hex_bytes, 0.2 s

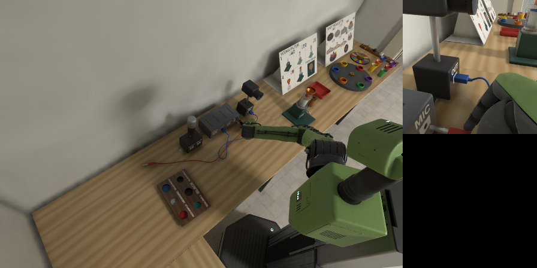R 317 1081 821, -28 86 42, 80 -3 59, 2, tips 15 35 124, 16 59 126, 7 45 64, -11 42 57. Base. Camera 1130, 5 82 57, 100 -6 0

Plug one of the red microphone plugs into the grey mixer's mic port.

8187F58047E67DE822FFF800800800800800800800800800800800800800800800
